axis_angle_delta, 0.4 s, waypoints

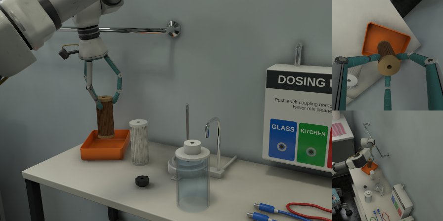R 575 -122 162, 17 -3 -99, 97 16 16, 42, tips 0 -26 198, 24 15 199, -25 15 199. Base. Camera -349 -748 456, 87 39 -28, 40 -91 -3

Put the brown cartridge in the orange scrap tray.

position: 0.4 0.2 -1.6; rotation: -0.31 -0.95 0.01 1.1; gripper: 2.8; thumb: 0.0 2.6 -0.8; index: -3.4 -2.0 -1.4; middle: 3.4 -2.0 -1.4
base: 0.0 0.0 0.0
